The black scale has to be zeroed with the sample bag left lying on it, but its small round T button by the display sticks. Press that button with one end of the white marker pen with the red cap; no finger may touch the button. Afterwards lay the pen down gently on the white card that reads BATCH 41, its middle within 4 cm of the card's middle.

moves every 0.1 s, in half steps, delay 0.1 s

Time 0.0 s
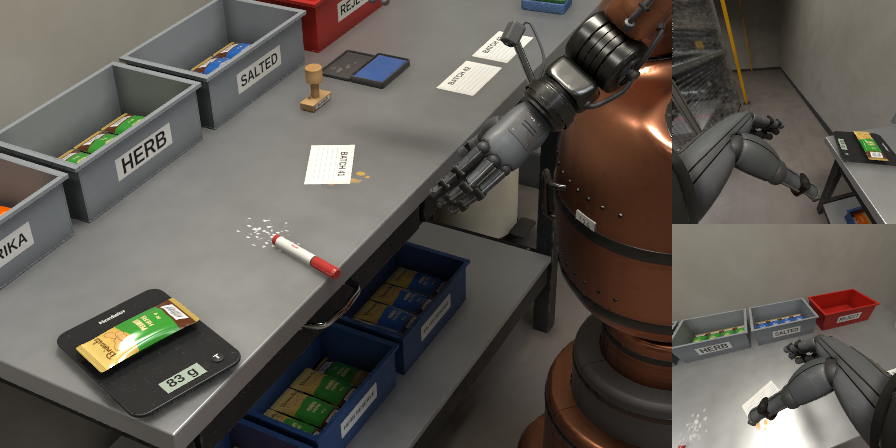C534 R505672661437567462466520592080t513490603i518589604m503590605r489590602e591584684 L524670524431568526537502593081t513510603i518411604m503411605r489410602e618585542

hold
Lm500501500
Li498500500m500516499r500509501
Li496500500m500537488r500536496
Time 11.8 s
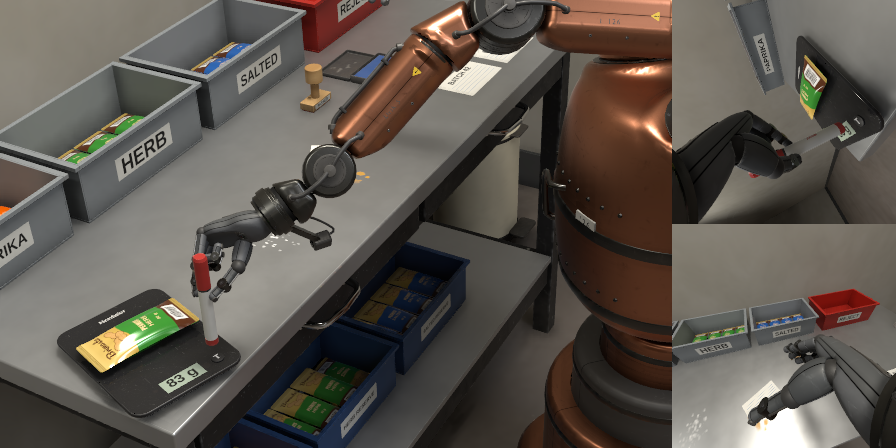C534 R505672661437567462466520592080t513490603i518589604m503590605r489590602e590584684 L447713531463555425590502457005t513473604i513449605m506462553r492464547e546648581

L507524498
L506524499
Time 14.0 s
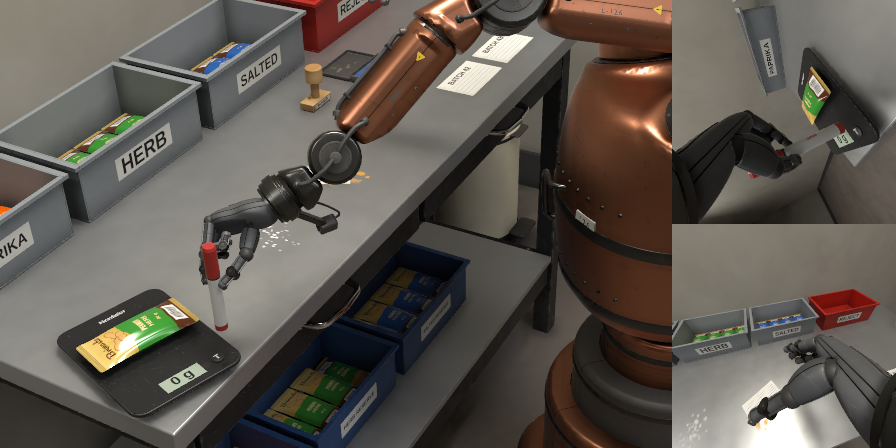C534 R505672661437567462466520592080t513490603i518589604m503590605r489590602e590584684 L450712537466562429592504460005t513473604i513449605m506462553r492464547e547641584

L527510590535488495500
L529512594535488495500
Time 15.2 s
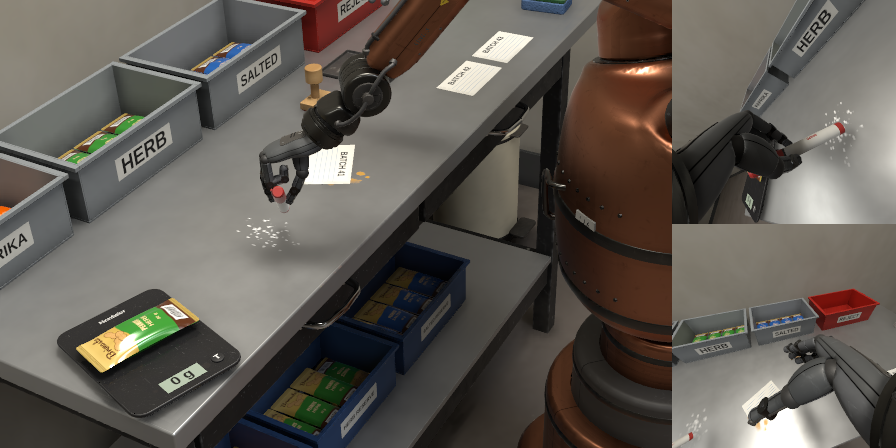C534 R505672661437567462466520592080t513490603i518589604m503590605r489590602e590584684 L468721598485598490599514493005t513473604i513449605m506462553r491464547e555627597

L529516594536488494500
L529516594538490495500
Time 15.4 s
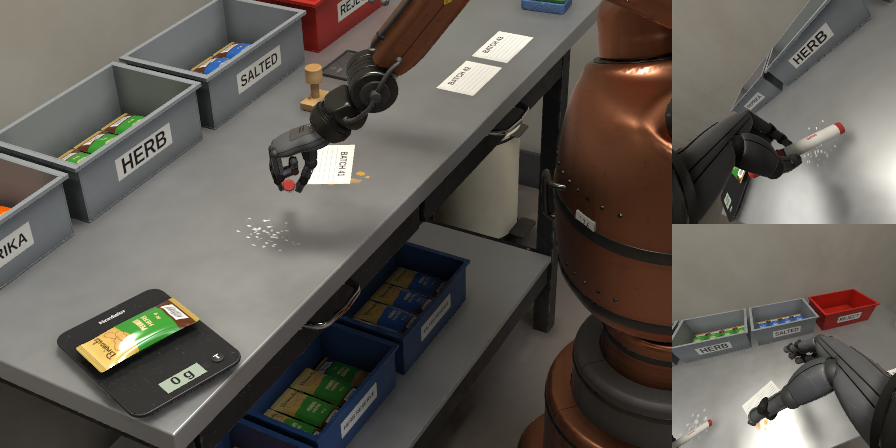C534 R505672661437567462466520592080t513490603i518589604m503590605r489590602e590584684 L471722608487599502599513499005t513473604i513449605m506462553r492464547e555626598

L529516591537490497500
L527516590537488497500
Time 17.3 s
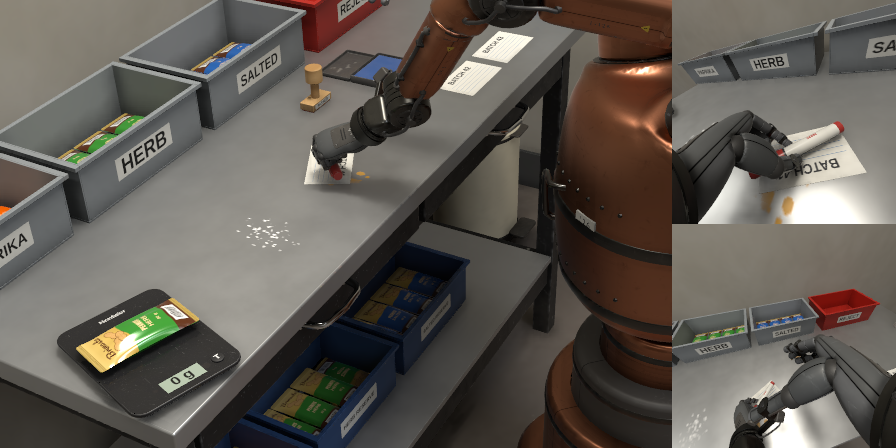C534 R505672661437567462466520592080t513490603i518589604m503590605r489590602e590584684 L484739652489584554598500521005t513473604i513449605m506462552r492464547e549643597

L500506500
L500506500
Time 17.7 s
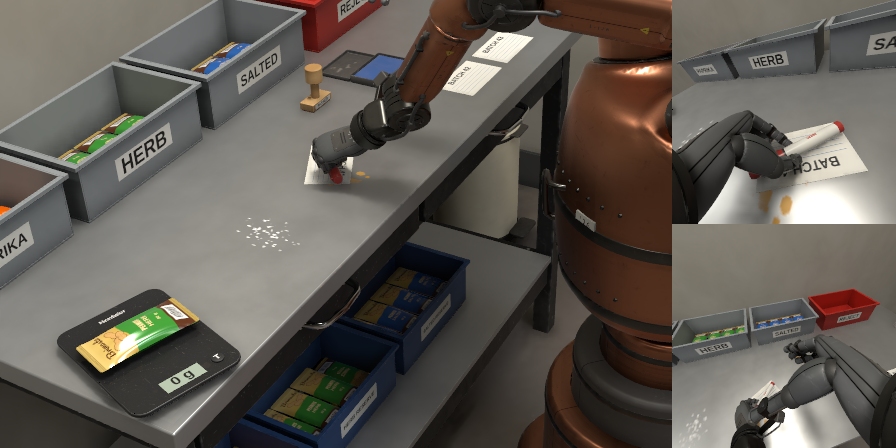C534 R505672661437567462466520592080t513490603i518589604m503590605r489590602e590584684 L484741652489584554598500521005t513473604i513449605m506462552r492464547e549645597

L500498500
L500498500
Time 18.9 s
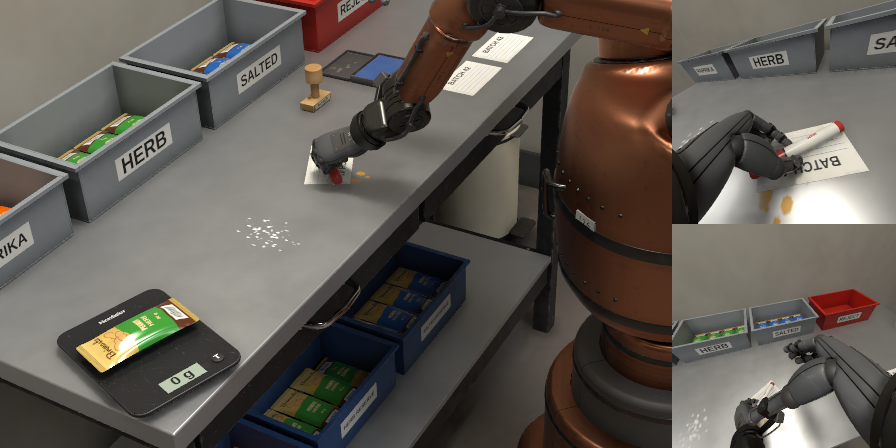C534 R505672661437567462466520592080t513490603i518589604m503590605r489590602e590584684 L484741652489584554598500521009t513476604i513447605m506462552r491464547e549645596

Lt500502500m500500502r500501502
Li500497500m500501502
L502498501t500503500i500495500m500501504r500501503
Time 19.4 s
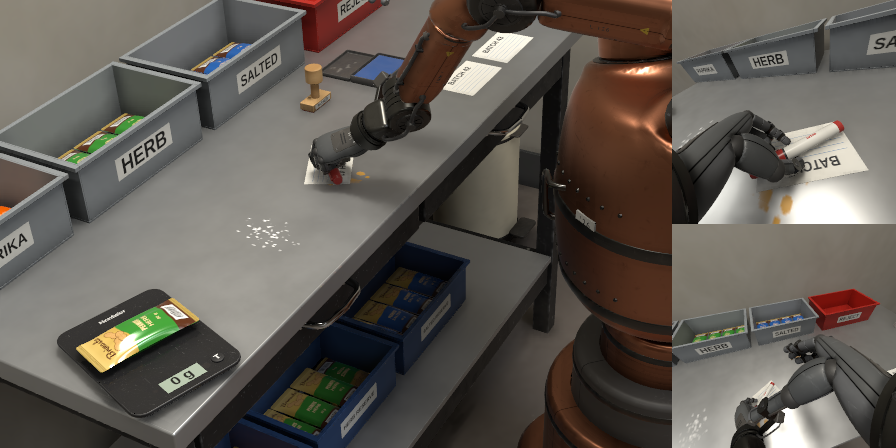C534 R505672661437567462466520592080t513490603i518589604m503590605r489590602e590584684 L484741652489584554598500521015t513480604i512441605m506463555r492465549e549645597

L510456485t500509500i500492500m500500505r500501505
L517438470m500500504r500500503
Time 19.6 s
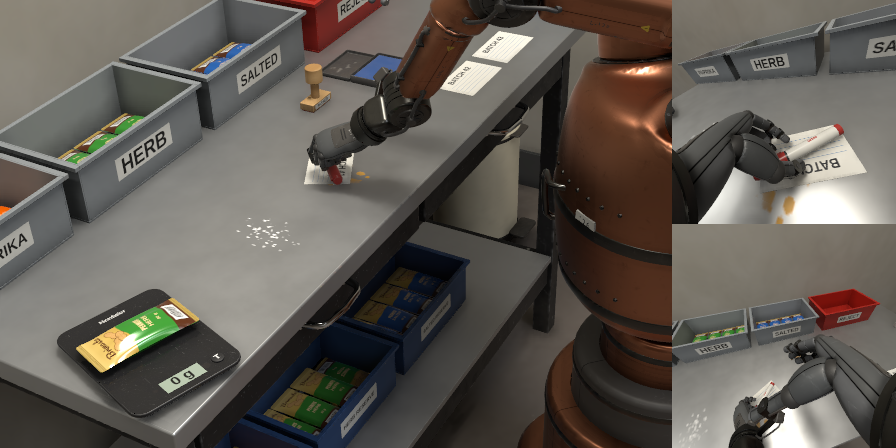C534 R505672661437567462466520592080t513490603i518589604m503590605r489590602e590584684 L485737652489584554598500521019t513482604i513438605m506463558r492466553e549643596

L530434452t500506500m500500503
L541438435r500500501
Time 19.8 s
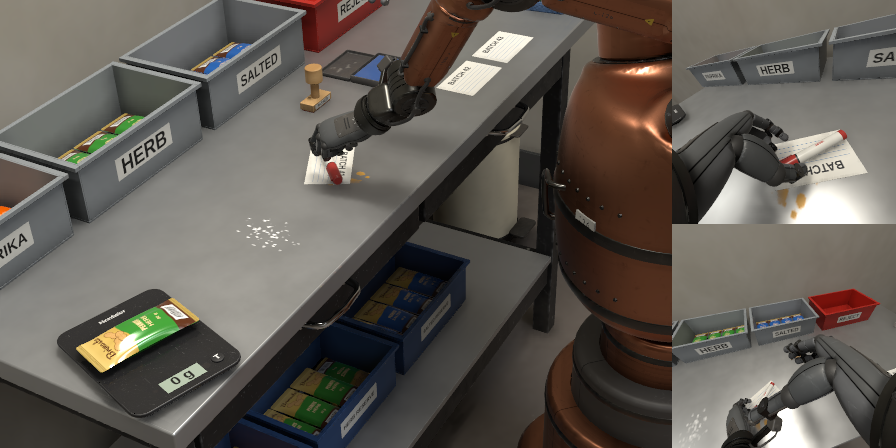C534 R505672661437567462466520592080t513490603i518589604m503590605r489590602e590584684 L487730648489584554598500521027t513488604i513433605m506464561r492466555e550636593

L547442425
L547450425
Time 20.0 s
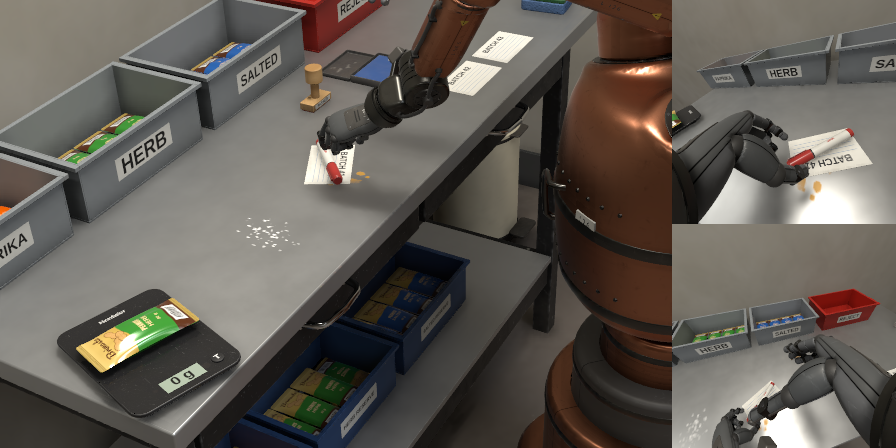C534 R505672661437567461466520592080t513490603i518589604m503590605r489590602e590584684 L492724640489584554598500521029t513489604i513432605m506463562r492466555e552628586

L537464440
L525478461
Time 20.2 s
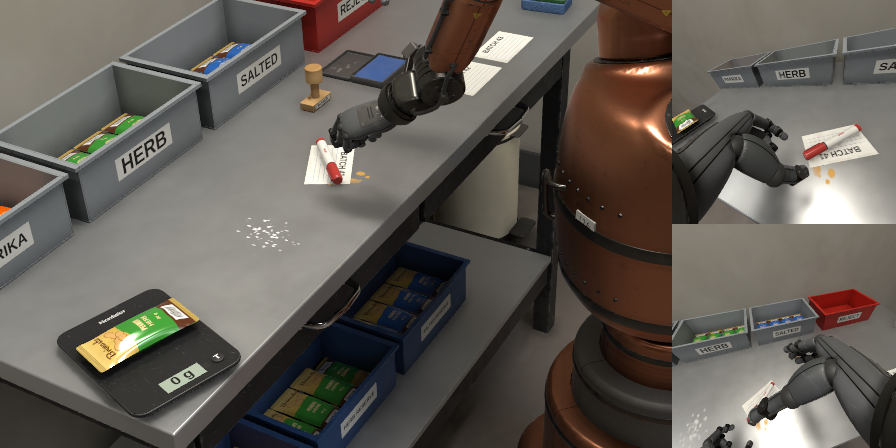C534 R505672661437567461466520592080t513490603i518589604m503590605r489590602e590584684 L496719632488584554598500521029t513489604i513432605m506463562r492467555e554621578

L512490482
L505496494
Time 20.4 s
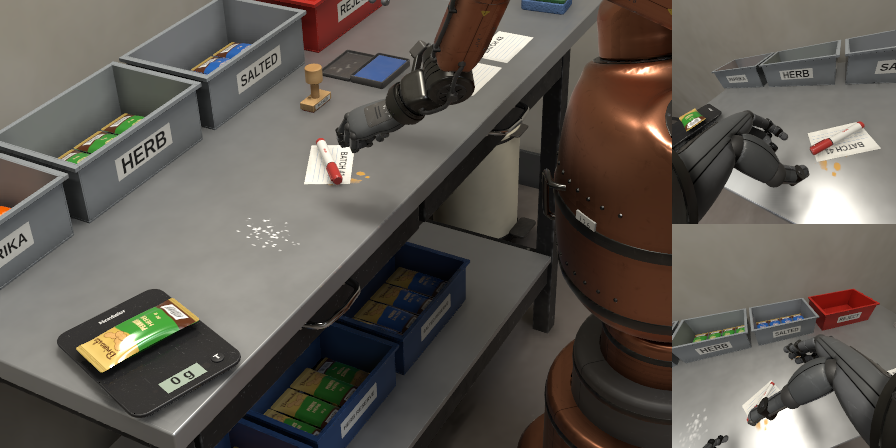C534 R505672661437567462466520592080t513490603i518589604m503590605r489590602e590584684 L499717629489584554598500521029t513489604i513432605m506463562r492467555e556618574

hold
hold
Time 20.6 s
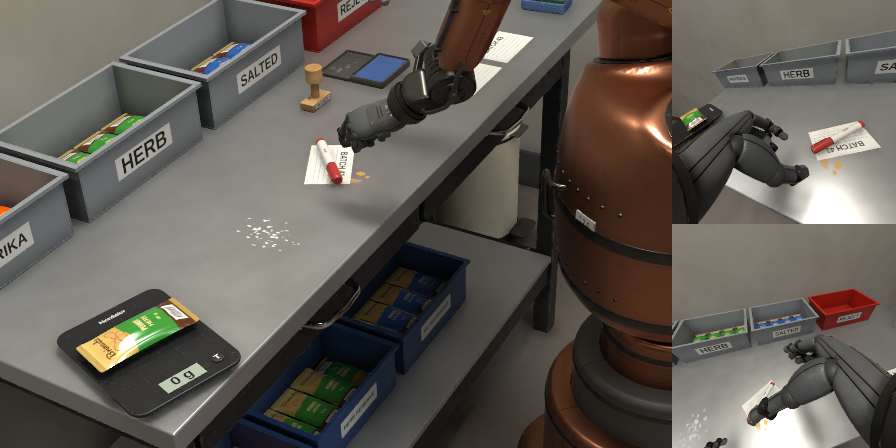C534 R505672661437567462466520592080t513490603i518589604m503590605r489590602e590584684 L499717628489584554598500521029t513489604i513432605m506463562r492467555e556618573

hold
hold
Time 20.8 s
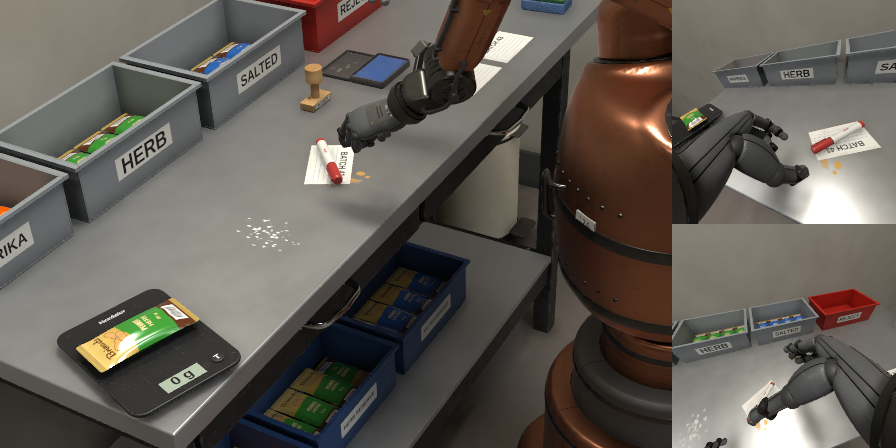C534 R505672661437567462466520592080t513490603i518589604m503590605r489590602e590584684 L499717628489584554598500521029t513489604i513432605m506463562r492467555e556618573

hold
hold
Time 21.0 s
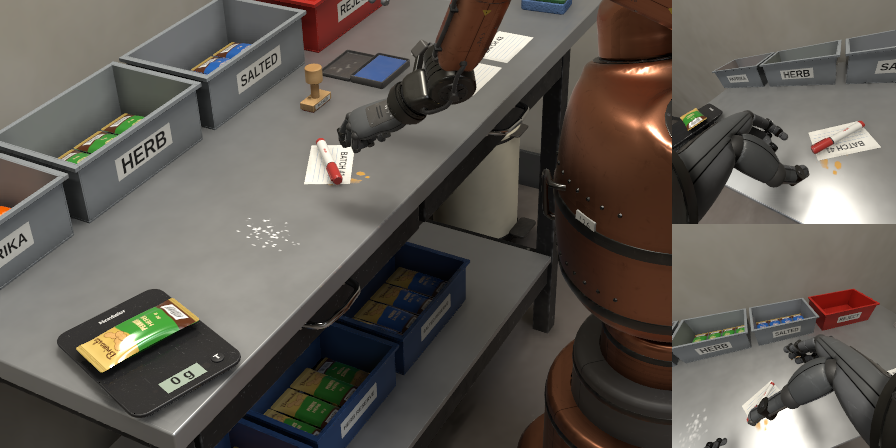C534 R505672661437567462466520592080t513490603i518589604m503590605r489590602e590584684 L499717628489584554598500521029t513489604i513432605m506463562r492467555e556618573

hold
hold
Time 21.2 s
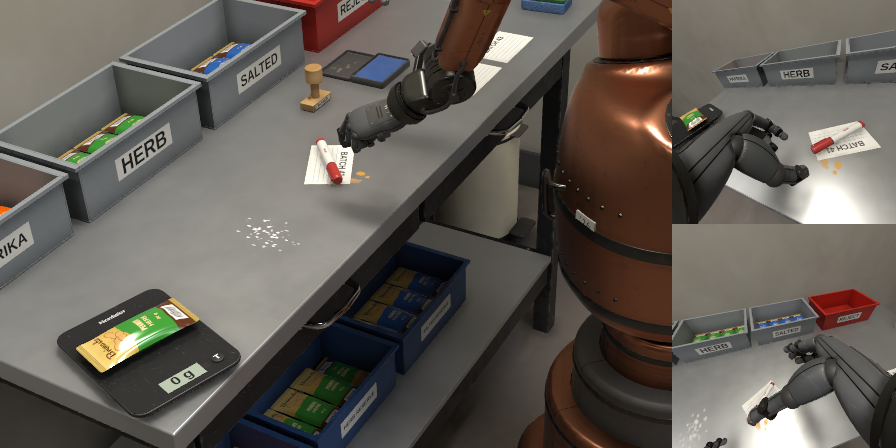C534 R505672661437567462466520592080t513490603i518589604m503590605r489590602e590584684 L499717628489584554598500521029t513489604i513432605m506463562r492467555e556618573

done
